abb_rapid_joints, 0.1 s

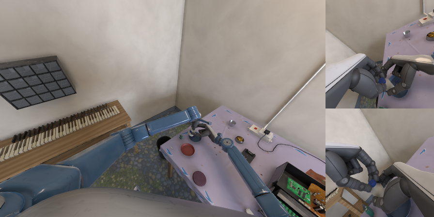R joints 13 29 -22 81 98 -30 4, 773 -162 839, 12 92 -37, 99 -13 1, 38, tips 21 35 176, 34 93 178, 9 95 178, -14 61 80, -31 60 72. L joints 50 7 -66 83 21 -73 50, 769 -157 893, -1 -2 -100, -96 28 0, 15, tips 25 -49 176, 34 -89 178, 8 -82 176, -14 -61 80, -31 -59 72. Torso joints 487. Camera 142 11 1609, 75 12 -65, 15 -99 0
T_ROB_R: MoveAbsJ [13.2,28.9,-22.4,80.9,98.4,-29.9,3.7], vmax, fine, tool0;
T_ROB_R: g_MoveTo 38.1;
T_ROB_R: Set_thumb [21.3,34.8,175.7];
T_ROB_R: Set_index [33.8,93.4,177.9];
T_ROB_R: Set_middle [9.1,95.0,177.9];
T_ROB_R: Set_ring [-14.2,61.0,79.8];
T_ROB_R: Set_little [-31.4,59.7,72.4];
T_ROB_L: MoveAbsJ [50.2,7.0,-66.2,83.0,21.1,-73.4,50.1], vmax, fine, tool0;
T_ROB_L: g_MoveTo 14.9;
T_ROB_L: Set_thumb [24.6,-49.4,176.3];
T_ROB_L: Set_index [34.1,-89.1,178.0];
T_ROB_L: Set_middle [7.7,-82.0,176.4];
T_ROB_L: Set_ring [-14.4,-61.2,79.5];
T_ROB_L: Set_little [-31.5,-59.2,72.4];
Set_torso [487.4];

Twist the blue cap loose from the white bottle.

T_ROB_R: MoveAbsJ [13.2,29.0,-22.7,81.1,97.9,-29.6,4.3], vmax, fine, tool0;
T_ROB_R: g_MoveTo 23.1;
T_ROB_R: Set_thumb [25.8,76.7,161.1];
T_ROB_R: Set_index [30.3,71.6,170.6];
T_ROB_R: Set_middle [8.0,74.1,168.9];
T_ROB_R: Set_ring [-14.5,60.6,79.9];
T_ROB_R: Set_little [-30.6,59.3,72.4];
T_ROB_L: MoveAbsJ [49.2,0.3,-65.4,79.0,9.0,-88.8,71.3], vmax, fine, tool0;
T_ROB_L: g_MoveTo 0.0;
T_ROB_L: Set_thumb [28.6,-85.5,161.2];
T_ROB_L: Set_index [30.8,-69.6,170.9];
T_ROB_L: Set_middle [7.5,-68.6,169.9];
T_ROB_L: Set_ring [-14.6,-61.5,79.0];
T_ROB_L: Set_little [-30.5,-58.9,73.0];
Set_torso [486.3];
